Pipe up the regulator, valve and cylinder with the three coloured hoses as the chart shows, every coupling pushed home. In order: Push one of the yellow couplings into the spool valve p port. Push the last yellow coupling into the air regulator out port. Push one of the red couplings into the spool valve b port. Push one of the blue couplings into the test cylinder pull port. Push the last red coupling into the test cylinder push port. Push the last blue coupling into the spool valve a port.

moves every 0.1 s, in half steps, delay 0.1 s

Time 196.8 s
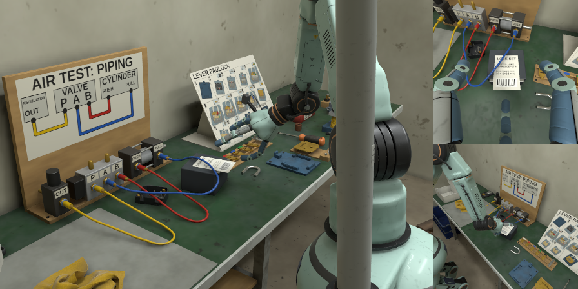C523 R515636556430567526561537570119t500420648i567539648m461522646e558516502

hold
Rt500500499
Rt500501500
R500504500
R496522501
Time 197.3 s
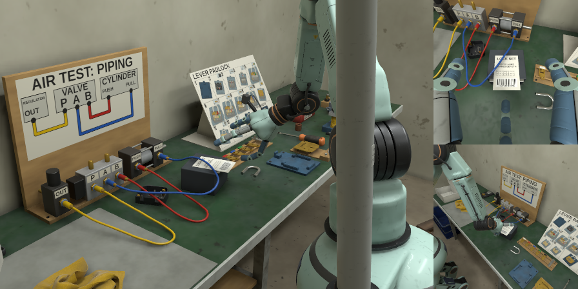C523 R515636556430567526561537570123t500418646i571541647m461523647e557516502

R491540503
R488550505
R487552507
R483550507
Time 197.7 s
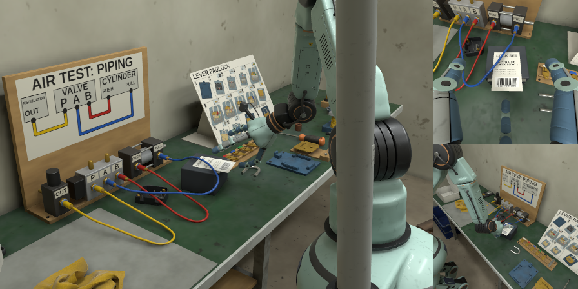C523 R513645556430567525561537570123t500418647i571541647m461523647e555523510

R477546507
R467536511
R460526515
R460516515
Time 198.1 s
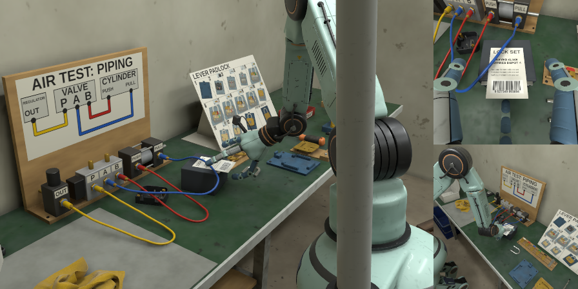C523 R507654559430567525561537570123t500418647i571541647m461523647e550530516

R464508514
R472504510499500502500
R477500507
R479500508
